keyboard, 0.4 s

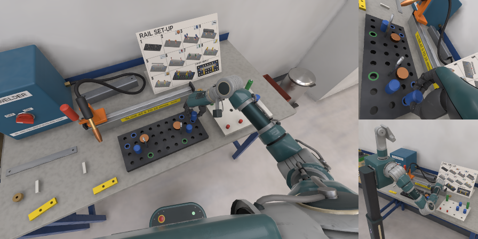R 66 616 391, 1 100 0, -96 1 28, 20, tips 15 30 124, 24 65 125, 5 65 125, -10 42 56, -22 42 51. Base. Head -9 59. Camera 701, 0 86 51, 100 0 0

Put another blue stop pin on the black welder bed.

> a1 f3 w1 x14
